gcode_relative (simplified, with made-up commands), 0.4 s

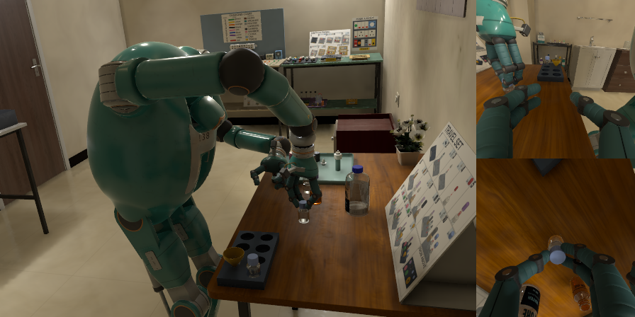R 432 -45 60, -2 3 -100, -86 50 3, 13, tips 0 -15 145, 12 16 146, -12 15 146. L 305 40 79, 3 -99 -16, -100 -3 1, 44, tips 0 31 145, 12 -31 147, -12 -30 146. Base. Camera 627 -1092 587, -32 88 -34, 95 31 -8

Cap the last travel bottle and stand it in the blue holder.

T1 G91 G1 X-1.8 Y-0.2 Z-0.2 A0.0 B0.2 C-47.2 S0.0
T2 G91 G1 X0.0 Y0.0 Z0.0 A0.0 B0.0 C0.0 S44.8
